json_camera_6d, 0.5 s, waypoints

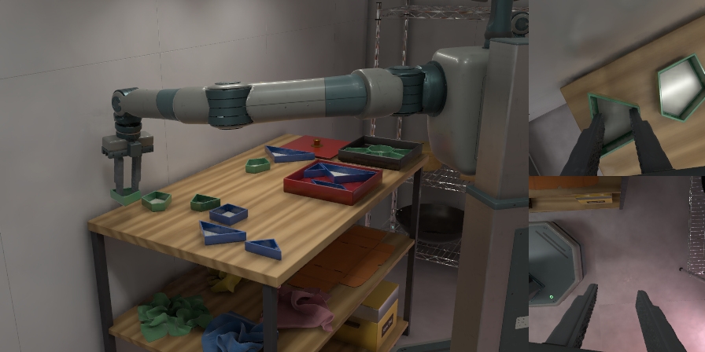R 800 -234 1909, 1 95 33, 69 -24 68, 52. L -378 45 1610, -11 91 39, 77 -17 61, 35. Base. Camera 637, -1 -95 -33
{"right": {"position": [0.800, -0.234, 1.909], "rotation": [-0.722, -0.219, 0.656, 0.692, -0.241, 0.681], "gripper": 0.052}, "left": {"position": [-0.378, 0.045, 1.610], "rotation": [-0.628, -0.366, 0.687, 0.771, -0.171, 0.613], "gripper": 0.035}, "base": [0.000, 0.000, 0.000]}

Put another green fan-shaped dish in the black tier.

{"right": {"position": [0.800, -0.234, 1.909], "rotation": [-0.722, -0.220, 0.656, 0.692, -0.240, 0.681], "gripper": 0.052}, "left": {"position": [-0.377, 0.039, 1.608], "rotation": [-0.628, -0.365, 0.687, 0.771, -0.170, 0.614], "gripper": 0.043}, "base": [0.000, 0.000, 0.000]}
